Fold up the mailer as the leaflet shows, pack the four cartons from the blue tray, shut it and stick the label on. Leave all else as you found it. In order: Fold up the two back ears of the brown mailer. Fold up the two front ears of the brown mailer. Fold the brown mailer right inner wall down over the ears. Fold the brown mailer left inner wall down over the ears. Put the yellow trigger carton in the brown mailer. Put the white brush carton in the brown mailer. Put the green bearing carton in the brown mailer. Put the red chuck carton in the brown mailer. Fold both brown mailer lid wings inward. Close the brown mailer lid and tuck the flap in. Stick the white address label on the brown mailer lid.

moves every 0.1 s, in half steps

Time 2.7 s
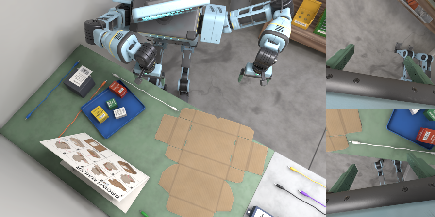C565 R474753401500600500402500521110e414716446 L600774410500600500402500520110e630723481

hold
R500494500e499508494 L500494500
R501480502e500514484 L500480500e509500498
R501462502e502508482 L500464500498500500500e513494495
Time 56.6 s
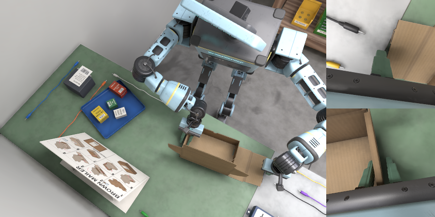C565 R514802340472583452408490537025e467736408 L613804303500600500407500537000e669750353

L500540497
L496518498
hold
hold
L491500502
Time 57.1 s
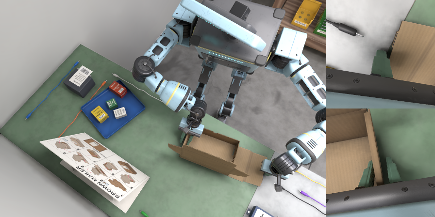C565 R514802340472583452408490537025e467736407 L613807303500600500407500537000e669752353

L485496504
L485486504
L488476502
L484468503e497480497
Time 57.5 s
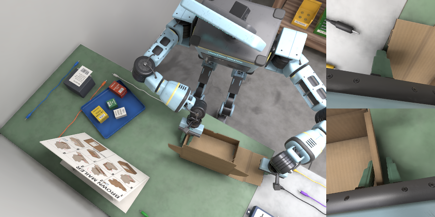C565 R514802340472583452408490537025e467736407 L611804304500600500407501537000e668751353

L478462505
L471462509
L468466512
L463470513
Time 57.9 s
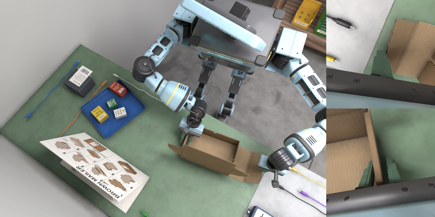C565 R514802340472583452408490537025e467736408 L606795306501600500407501537000e666747351

L459474514
L456482516
L455490518
L458488515501500502500
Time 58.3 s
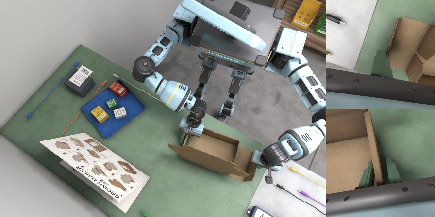C565 R514802340472583452408490537025e467736407 L597790309500600500407500537000e661746349

L464478513
L462466511
L461462512500500500520
L462466514
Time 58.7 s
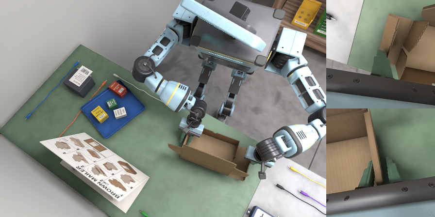C565 R514802340472583452408490537025e467736407 L590784312500600500407500537001e656744347

L465472511500500500540
L468478512500500500529
L468484509500500500540e478486495
L468494509
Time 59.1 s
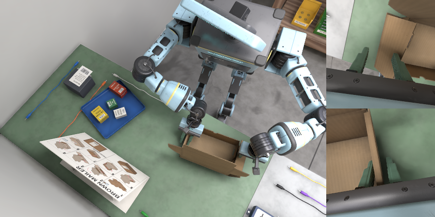C565 R514802340472583452408490537025e467736408 L583778315500600500407500537058e650741346

L469504510500500500526
L471514509
L472518508501500502506
L474524506
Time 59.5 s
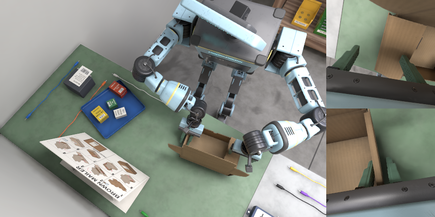C565 R514802340472583452408490537025e467736408 L576780318500600500407500537090e646742345

L477528507
L478534505493500501500
L481538503485500504500
L490538498477500509500
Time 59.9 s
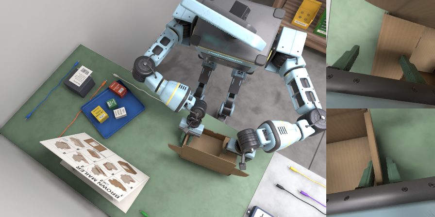C565 R514802340472583452408490537025e467736407 L572786319498600494407500537090e645745344

L495536494473500512486
L496534493469500513500e539514509
L495534494466500513475e536514509
L496532495466500513500e535518510
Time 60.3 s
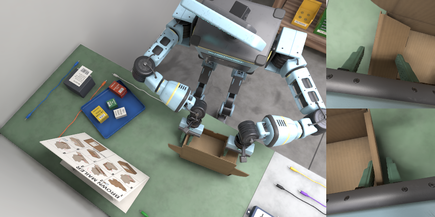C565 R514802340472583452408490537025e467736407 L571792318490596475407500537069e652748346

L502532493466500513478
L504526492469500513500
L506520492472500511476
L506512492482500507500
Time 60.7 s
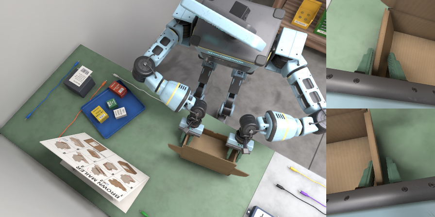C565 R514802340472583452408490537025e467736408 L571798317480584450407500537026e658753349

L505504493494500502481
L503502495
L500504497
L499506498
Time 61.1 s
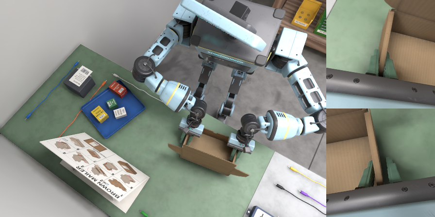C565 R514802340472583452408490537025e467736407 L572798317479582447407500536009e660754349

L499508498
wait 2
L497520500
L497530500
L497544500
L497554500
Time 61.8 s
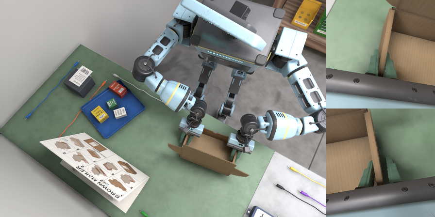C565 R514802340472583452408490537025e467736407 L572800317479582446407501537009e660755349

L497552500
L497548500504500499516
L497544500503500500500
L497540497
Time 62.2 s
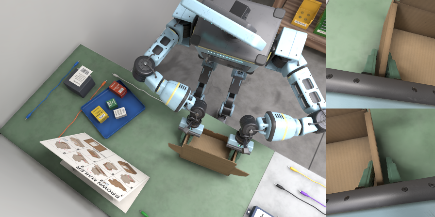C565 R514802341472583452408490537025e467736407 L572803317480583449407500537025e660756350

hold
L499536493496500498500
L504534492491500489500e489506496
L508532488486500483500e482504494
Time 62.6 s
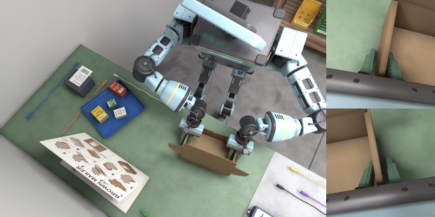C565 R514802341472583453408490537025e467736407 L573803317482584450407502537025e659755349

L507530489487498488500e483508496
L502532490490498495500
hold
L499532493
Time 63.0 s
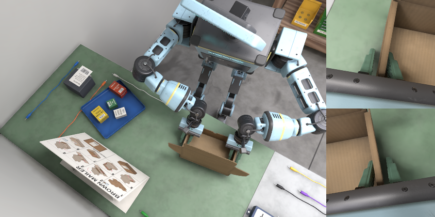C565 R514802341472583453408490537025e467736407 L574803317487584447408509537025e657754348

R498516494 L499528493
R499500493494500500500e497494503 L498506494494500502500
R501478492493500495500e492484506 L498478494497500505500
R504448492492500494500e491472511 L495446494496498508500
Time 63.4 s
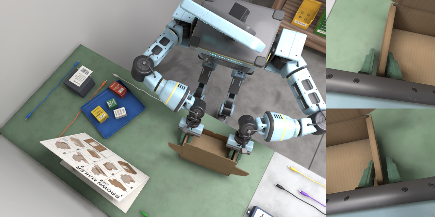C565 R514799339474583451407493537025e467735408 L573800316485584448407507537025e658754348

R505424496498500491500e490462513 L496422498499498508500
R504414499514500486500e493456511 L497414503517498501500
R497426505528502481540 L503424503532504491474
R455454518523506483540 L519440497517530483500
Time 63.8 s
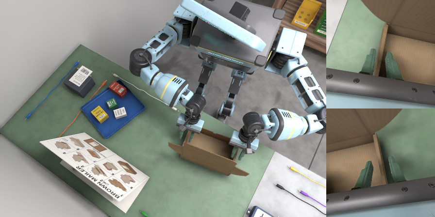C565 R513782340483591461407499538042e465727411 L573782317485590460409502541016e656745347

R408486531512508490540 L538460492492556478500
R386506542509510495540e429504568 L546472492479568476500
R383506542507512496529 L545472491476570475500
R385506540507512496500 L544472487478572474500
